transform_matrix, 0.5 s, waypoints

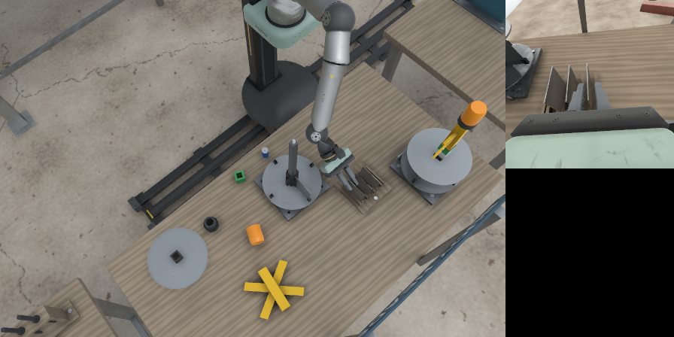R 720 -302 782, 83 0 -56, 0 -100 0, 19. Base. Camera 959 -832 2178, -34 21 -92, 64 76 -7
matrix: 0.558 0.004 0.830 0.720 0.000 -1.000 0.005 -0.302 0.830 -0.003 -0.558 0.782; gripper: 0.019
base: 0.000 0.000 0.000

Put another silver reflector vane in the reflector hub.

matrix: 0.557 0.003 0.830 0.724 0.000 -1.000 0.004 -0.302 0.830 -0.003 -0.557 0.773; gripper: 0.000
